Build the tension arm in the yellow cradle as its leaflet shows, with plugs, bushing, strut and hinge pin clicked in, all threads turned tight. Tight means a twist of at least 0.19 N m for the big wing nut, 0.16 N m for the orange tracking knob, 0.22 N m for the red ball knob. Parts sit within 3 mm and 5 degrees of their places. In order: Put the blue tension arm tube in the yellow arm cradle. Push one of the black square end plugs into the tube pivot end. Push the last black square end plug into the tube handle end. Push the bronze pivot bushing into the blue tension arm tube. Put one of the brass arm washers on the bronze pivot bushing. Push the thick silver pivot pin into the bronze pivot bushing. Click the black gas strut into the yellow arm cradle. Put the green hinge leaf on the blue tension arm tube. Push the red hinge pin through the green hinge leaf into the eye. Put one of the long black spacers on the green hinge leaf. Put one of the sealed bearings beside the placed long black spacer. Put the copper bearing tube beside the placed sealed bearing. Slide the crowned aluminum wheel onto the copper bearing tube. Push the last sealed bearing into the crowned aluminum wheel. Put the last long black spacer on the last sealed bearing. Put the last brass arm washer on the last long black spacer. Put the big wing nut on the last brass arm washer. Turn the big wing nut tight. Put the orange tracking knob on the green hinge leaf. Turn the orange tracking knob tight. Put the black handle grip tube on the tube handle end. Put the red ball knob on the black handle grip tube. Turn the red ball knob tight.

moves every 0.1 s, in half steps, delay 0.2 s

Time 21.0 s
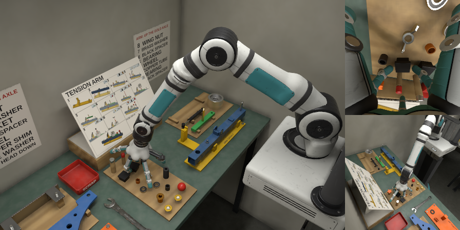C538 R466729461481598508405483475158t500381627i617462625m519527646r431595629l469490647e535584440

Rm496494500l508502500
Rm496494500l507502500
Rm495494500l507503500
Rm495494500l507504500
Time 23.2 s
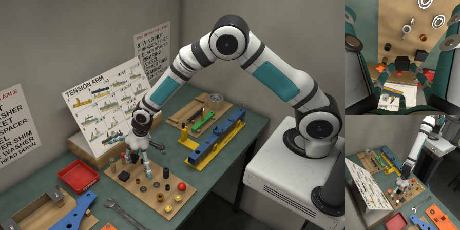C538 R466715461481598508405483475158t500381627i617462625m516520652r431595630l476490652e541575438

Rr510486509
Rr510486508
Rr511486507
Rr511485506
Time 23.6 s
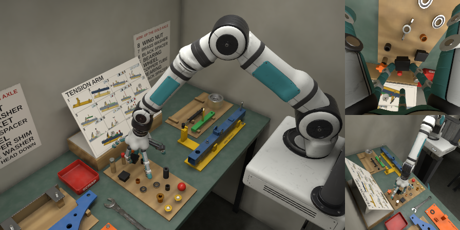C538 R466715461481598508405483475145t500381627i617462625m516520652r443578643l476490652e541575438

Rr511485505
Rr511485504
Rr511485502
hold
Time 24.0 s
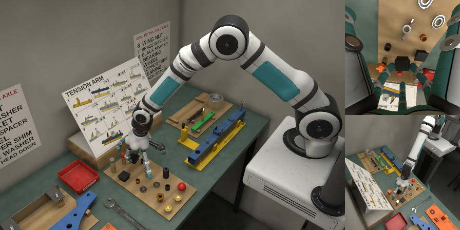C538 R466715461481598508405483475130t500381627i617462625m516520652r457560651l476490652e541575438

R506496500
R517486501
R532476501499502497500
R558474502498506495500
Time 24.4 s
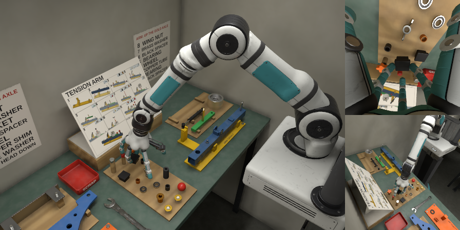C538 R466714461481598508405483475120t500381627i617462625m516520652r465548652l476490652e541575438

R581476504496510494500
R598478504496512494500
R604480505494512493500
R607482504495512491500
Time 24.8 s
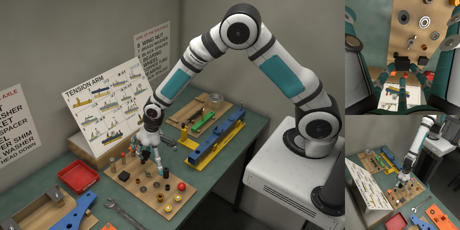C538 R480709461484599507403486481119t500381627i617462625m516520652r466548652l476490652e547567438

R607484504495512491500
R604484505495512491500
R604482505495512491500
R607484504495512491500
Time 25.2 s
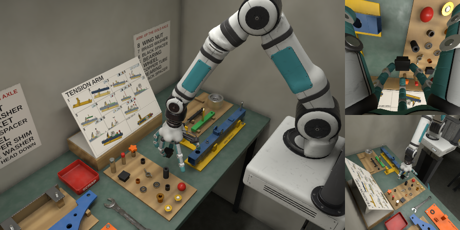C538 R504706462490599504401491490119t500381627i617462625m516520652r466548652l476490652e558558439

R607490504495512491500
R598506504497512492500
R585526503497510492500
R562542502499506493500
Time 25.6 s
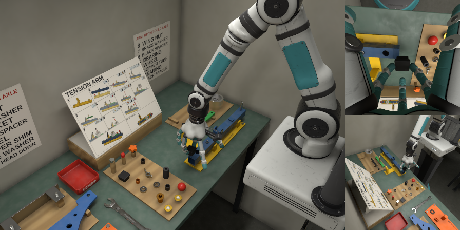C538 R527703462496600501400496500119t500381627i617462625m516520652r466548652l476490652e570551440

R538546503500504496500
R516536504
R499522508
R492506510
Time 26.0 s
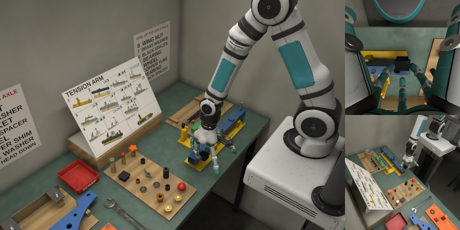C538 R538713463500600500400500505119t500381627i617462625m516520652r466548652l476490652e568553445

R490494509
R489490511
R488490512
R486494513
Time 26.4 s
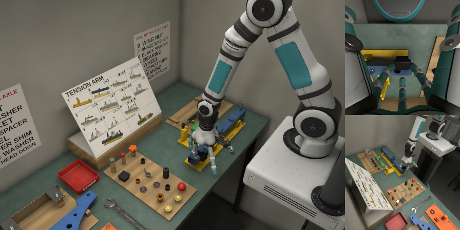C538 R536714465500600500400500505119t500381627i617462625m516520652r466548652l476490652e566555446

R483498515
R480500517
R475498522
R475498524
